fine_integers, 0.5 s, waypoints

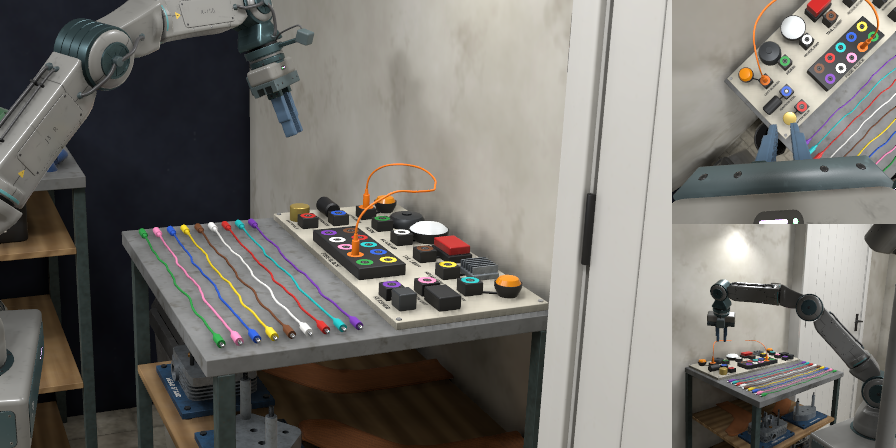R 612 354 178, 33 -18 -93, -49 -87 -1, 18. Base. Camera 314 -1588 606, 18 94 -29, 98 -19 2
61193,35409,17750,29017,-7675,5721,1771,0,0,0

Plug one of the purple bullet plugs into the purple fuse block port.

54738,33582,14750,28707,-16072,-5570,1771,1,0,-12
